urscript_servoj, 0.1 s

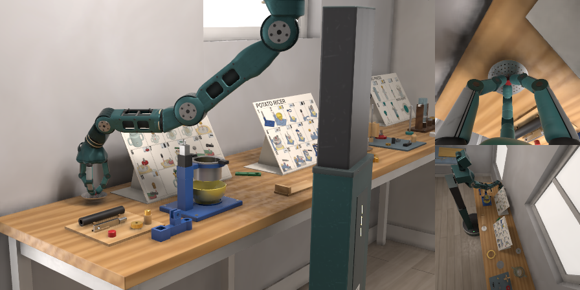R joints -18 43 45 -18 -51 -152, 645 159 43, 1 0 -100, -100 6 -1, 8, tips 0 -11 152, 12 7 152, -10 6 152. Torso joints 768. Base. Camera -527 1523 567, 46 -86 -21, -88 -47 0
servoj([-0.3215, 0.7507, 0.7907, -0.3146, -0.8957, -2.6490])
rq_move(241)
set_thumb([0.000, -0.011, 0.152])
set_index([0.012, 0.007, 0.152])
set_middle([-0.010, 0.006, 0.152])
set_torso([0.768])
set_base([0.000, 0.000, 0.0000])

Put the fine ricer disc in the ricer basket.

servoj([-0.3208, 0.7376, 0.8924, -0.2935, -0.9824, -2.6835])
rq_move(255)
set_thumb([0.000, 0.000, 0.146])
set_index([-0.002, -0.002, 0.143])
set_middle([0.003, -0.001, 0.144])
set_base([0.000, 0.000, -0.0001])
